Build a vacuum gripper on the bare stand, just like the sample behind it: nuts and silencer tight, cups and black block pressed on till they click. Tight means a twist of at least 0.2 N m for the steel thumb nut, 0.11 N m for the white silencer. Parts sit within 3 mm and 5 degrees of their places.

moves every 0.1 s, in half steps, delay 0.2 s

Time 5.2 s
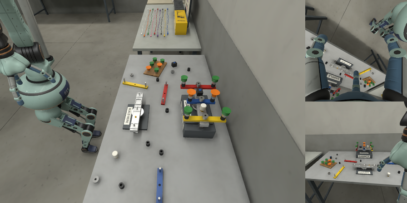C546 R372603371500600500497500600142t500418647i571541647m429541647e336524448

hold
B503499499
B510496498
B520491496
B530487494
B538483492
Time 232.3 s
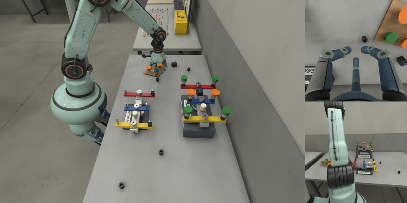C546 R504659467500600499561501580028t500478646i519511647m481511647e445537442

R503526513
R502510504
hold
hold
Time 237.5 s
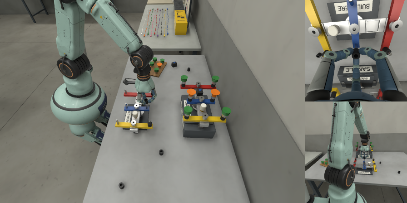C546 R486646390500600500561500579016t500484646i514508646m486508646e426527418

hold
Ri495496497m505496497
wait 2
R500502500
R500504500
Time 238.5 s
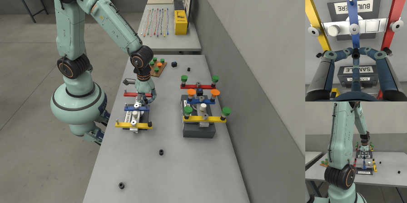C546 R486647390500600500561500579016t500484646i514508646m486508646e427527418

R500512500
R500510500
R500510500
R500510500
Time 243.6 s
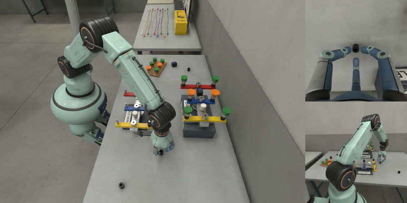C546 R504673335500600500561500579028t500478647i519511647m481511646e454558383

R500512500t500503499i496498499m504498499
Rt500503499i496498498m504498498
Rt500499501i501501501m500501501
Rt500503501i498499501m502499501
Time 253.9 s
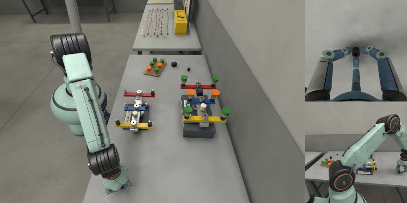C546 R461676299500600500574500567023t500480646i516509646m483510646e435560363

hold
R500500500t500505500i495498500m504498501
Rt500506500
Rt500506500i495497500m504498500
Rm505497500
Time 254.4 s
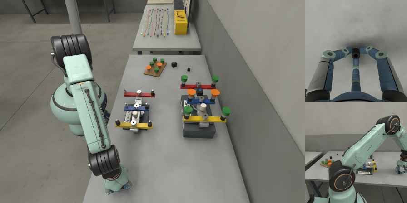C546 R461677299500600500574500567019t500483647i515509647m484509647e435561363

Rt500503498i495497497m505497497
Rt500505497i493496496m507496496
hold
Ri494497497m506497497
hold
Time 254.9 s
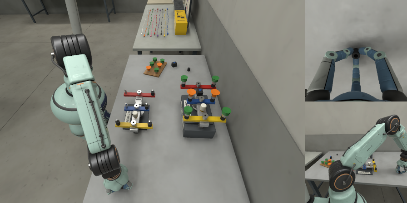C546 R461677299500600500574500567016t500484647i514508647m486508647e435561363

hold
R500472510
R500444526
R497430560500502500500
R498426590
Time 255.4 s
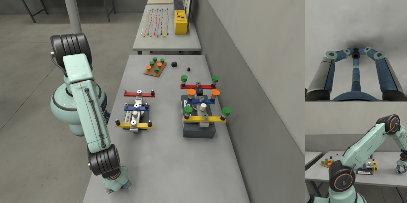C546 R461673300500600500574500567016t500484647i513508647m486508647e434556366

R499434608500502500500
R495444618502504501500
R496454621502504501500
R496460624502504501500
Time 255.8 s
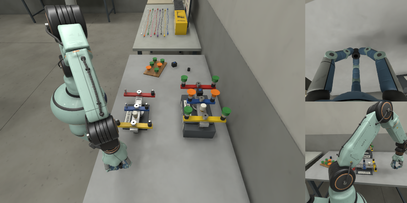C546 R461658321501600499575500566016t500484647i513508647m486508647e430539385

R496464627
R496468627503504500500
R496472627503504500500
R496478627
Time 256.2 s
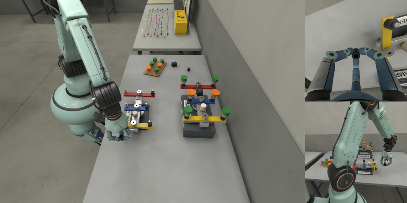C546 R460649348500600499577501564016t500484647i513508647m486508647e423528406

R496484627504502501500
R497488620504504501500
R497496601502504501500
R497504578
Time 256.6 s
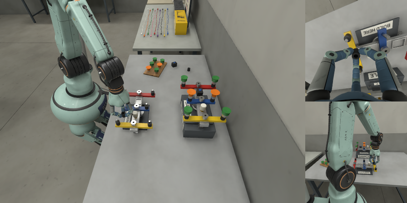C546 R459645375500600499578500562016t500484647i513508647m486508647e412522423

R499510554503502500500
R500514531
hold
R500502503
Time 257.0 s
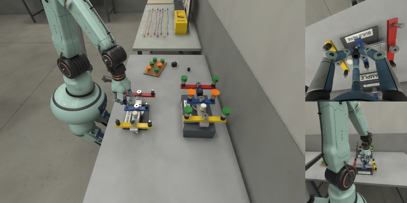C546 R459646391500600499580501560016t500484647i513508647m486508647e408521426

hold
hold
hold
hold
hold
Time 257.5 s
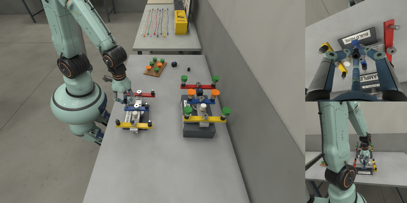C546 R459646392500600500580500560016t500484647i513508647m486508647e408521426

R500502500
R500504500
R498506499
R498508499
R500510500
R500510500
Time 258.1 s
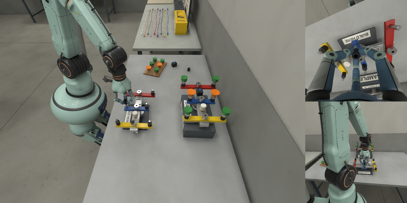C546 R459647391500600500580500560016t500484647i513508647m486508647e409521426

R500510500
R500510500
R500510500i495496497m505496497
R500510500
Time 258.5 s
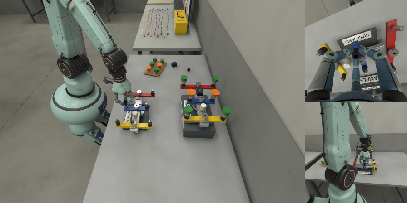C546 R458650391500600500580500560016t500484647i513508647m486508647e411522425

R500510500
R502510501
R502510501
R500510500
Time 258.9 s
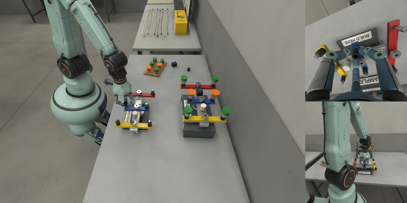C546 R458652392500600500580500560016t500484647i514508646m485508647e413522423

R501510498
R500510500
R500510500
R500510500
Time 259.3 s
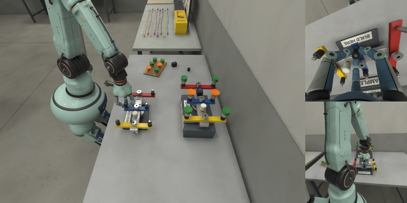C546 R459654392500600500580500560016t500484647i514508646m485508646e415523422

R500510500
R500512500
R500510500
hold
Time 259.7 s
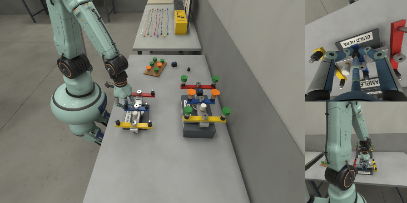C546 R459656392500600500580500560016t500484647i514508646m485508646e417523421

R500500500
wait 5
Rt500503499i496498499m504498499
Rt500501500i499499500m501499500
R501500498t500499500i501501500m499501500
R501496498t500497500i503501500m497502500
R500476500t500494499i505503499m495503499
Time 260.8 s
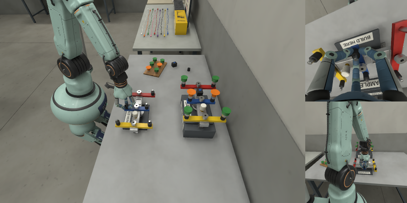C546 R459657392500600500580500560017t500484647i514508647m485508647e417523421

R501454506t500499500i501501500m499501500
R508432525t500492500i507504500m493504500
R520420551t500491500i508505500m492504500
R533438579502500501500m493504500
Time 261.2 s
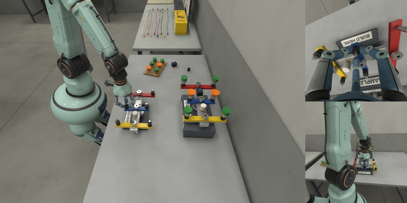C546 R459650393500600500580500560025t500480647i518510647m482510646e409521426

R542468603
R548492615
R550504619
R548514618
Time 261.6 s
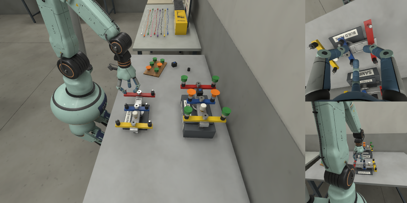C546 R467639411500600499580501560042t500471647i525515646m474514647e402520428

R549520616
R548526618
R546532616
R546534614
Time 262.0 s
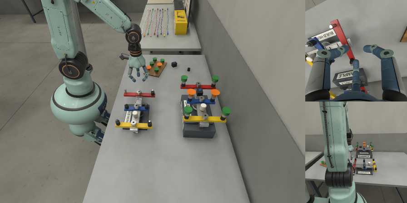C546 R478642436499600498580501560043t500470646i525515646m474515647e415522428

R546536616
R546538616
R546542611
R544544607
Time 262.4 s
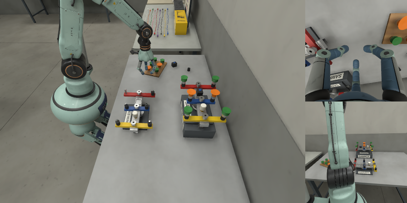C546 R488649461499600498580501560043t500470646i526515646m474515647e431529437

R541542601
R534538585
R526534566504498498500
R519526547
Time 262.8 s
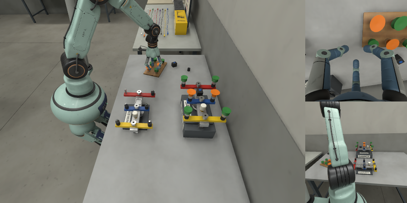C546 R497658483499600499580501560043t500470646i526515646m474515647e444538449

R511520527
R505512512
R502504504
hold
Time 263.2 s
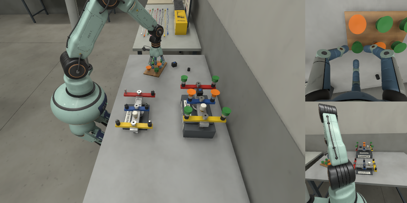C546 R501663492500600500579500561043t500470646i526515646m474515647e448542454

hold
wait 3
R497520500
R497540500t500501500
R500542500t500506499i493496498m507496498
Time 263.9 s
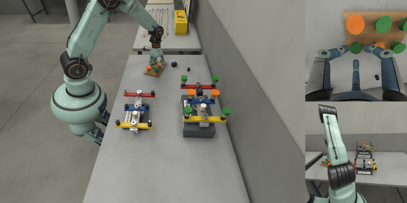C546 R501663493500600501579499561043t500470646i526515646m474515647e449543454

R500530500t500503500i497498500m503499500
R498516499t500507498i491494497m510495497
Rt500499501i501501501m499501501
Rm498501501
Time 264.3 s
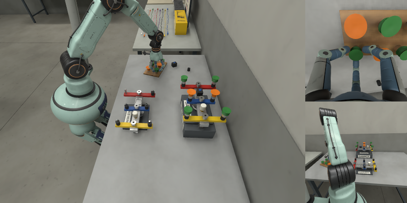C546 R501671492500600500579500561034t500474646i522512646m478513646e451546456

Rt500501500i498499500m502499500
R502500501499500502500t500511496i486492494m514492494
Rt500519491i477487487m523486487
Rt500503499i497499499m503498499
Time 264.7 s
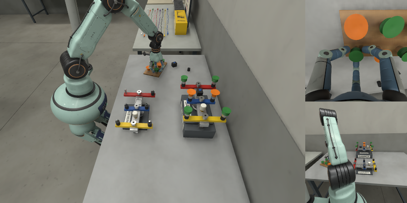C546 R501671492500600500579500561032t500475646i520512646m479512646e452546456

Rt500510497i488494495m512493495
R498500499t500517492i479489488m521488488
Rt500519491i476487486m524486486
R500500500i477487486
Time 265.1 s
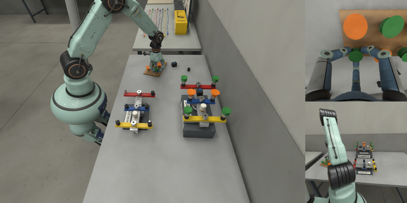C546 R501671492500600500579500561027t500478646i518510645m482511645e452546456

Rm522487486
hold
hold
hold
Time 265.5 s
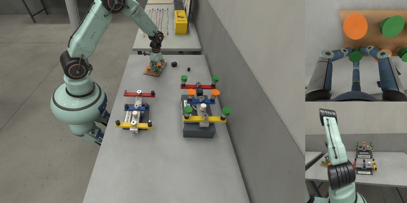C546 R501671492500600500579500561023t500480645i517510645m483510645e452546456

R500482497
R499460492
R496438468500498500500
R496428439500494500500
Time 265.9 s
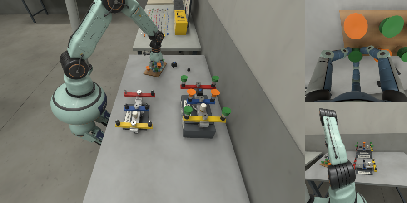C546 R501669492500600500579500561024t500480645i518510645m483510645e450544455

R493428408500492500500
R491440389500490500500
R490452377498488499500
R491462373497488500500
